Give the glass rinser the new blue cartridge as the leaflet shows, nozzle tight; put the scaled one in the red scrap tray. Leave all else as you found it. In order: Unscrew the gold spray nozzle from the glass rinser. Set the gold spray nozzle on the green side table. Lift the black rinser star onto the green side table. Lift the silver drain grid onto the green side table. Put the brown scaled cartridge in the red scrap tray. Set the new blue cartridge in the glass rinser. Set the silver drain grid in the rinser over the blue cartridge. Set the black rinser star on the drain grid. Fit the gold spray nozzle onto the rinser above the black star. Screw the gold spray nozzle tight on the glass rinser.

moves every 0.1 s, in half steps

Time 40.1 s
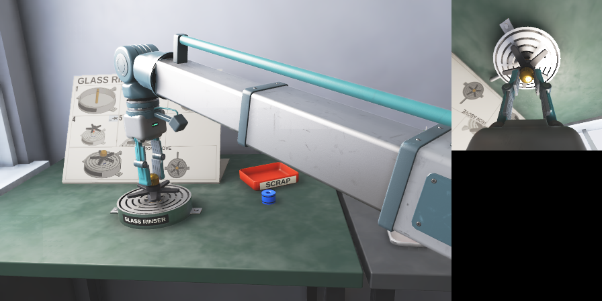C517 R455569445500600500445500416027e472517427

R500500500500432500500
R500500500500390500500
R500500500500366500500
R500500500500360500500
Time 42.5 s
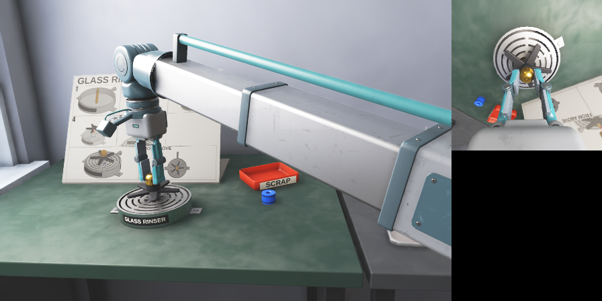C517 R455569445500600500412500548027e472517427

R500498500500358500500
R500498500500358500500
R500498500500358500500
R500498500500382500500
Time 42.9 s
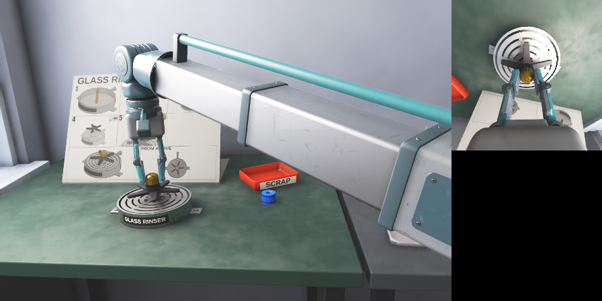C517 R455569445500600500405500468027e472517427

R500498500500426500500
hold
hold
hold
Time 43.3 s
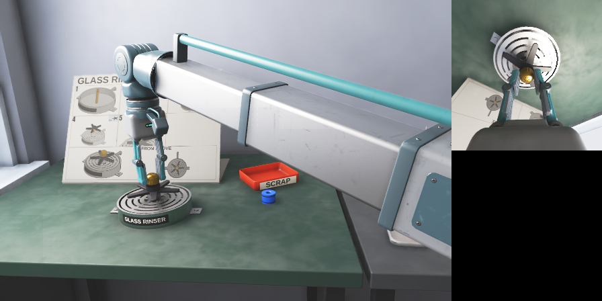C517 R455569445500600500415500447027e472517427

hold
R500500500500500500513
hold
hold
R500500500
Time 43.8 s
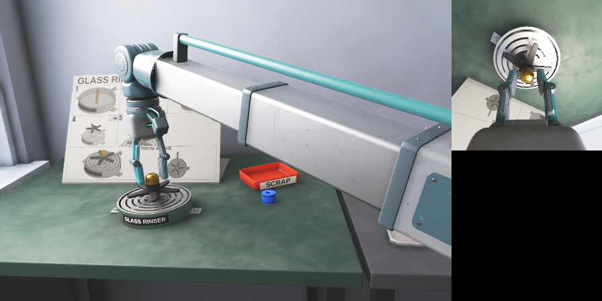C517 R455569445500600500415500447040e472517427

R500500500500508500500
R500500500500546500500
R500500500500592500500
R500500500500624500500
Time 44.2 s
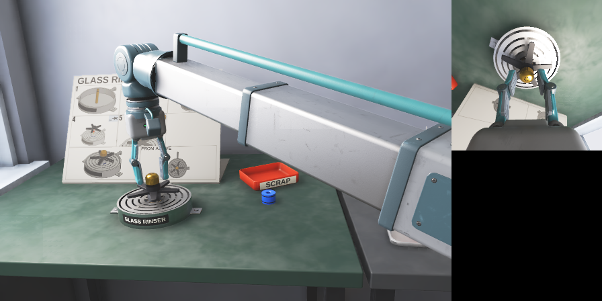C517 R455569445500600500406500467040e472517427

R500500500500638500500
R500500500500642500500
R500500500500642500500
R500500500500642500500
